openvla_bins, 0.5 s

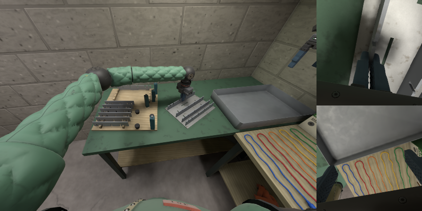R 691 -194 509, 0 72 69, 100 -2 2, 110. L 183 -51 816, 0 72 69, 60 55 -57, 5. Base. Head -2 43. Camera 568, 0 -72 -69

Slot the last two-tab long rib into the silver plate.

128 128 128 128 128 128 255 128 128 129 128 128 129 64 128 128 128 128 128
